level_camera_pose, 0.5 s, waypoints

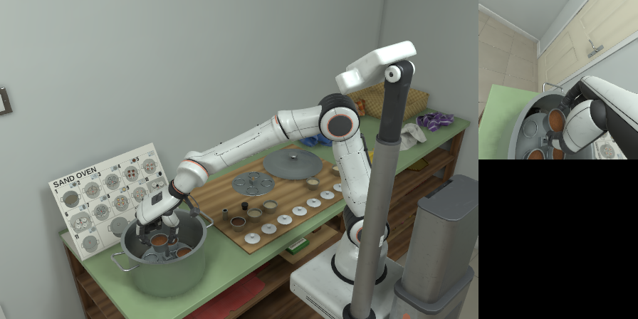R -269 919 1056, -1 99 17, -99 2 -15, 27, tips 21 34 176, 21 100 178, 9 64 89, -14 61 79, -31 59 72. Base. Camera 1110, -1 51 86, 100 2 0
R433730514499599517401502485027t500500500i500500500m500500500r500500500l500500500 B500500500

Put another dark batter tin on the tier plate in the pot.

R433743514497599516401499485012t501510498i501489498m500499500l501499501
